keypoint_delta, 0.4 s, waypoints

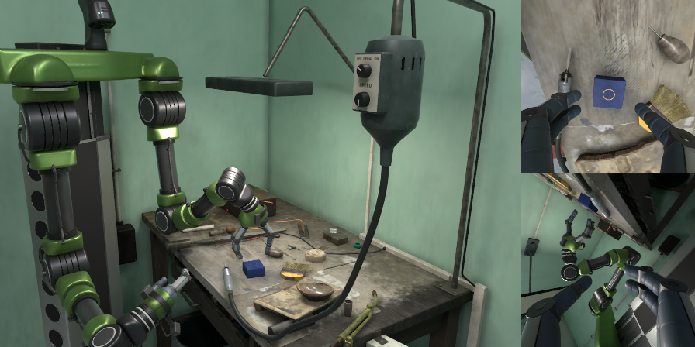R -211 528 993, 15 -1 99, -79 60 13, 45, tips 0 -31 145, 12 30 147, -12 31 147. L -19 568 1253, 0 100 0, 94 0 33, 76, tips 0 47 145, 12 -46 147, -12 -46 147. Base. Camera 645, 0 25 97, 100 -1 0

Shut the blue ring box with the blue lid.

R500500500503497500496503501t500500500i500500500m500500500 L499549501501501499501501501t500500500m500500500 B500500500
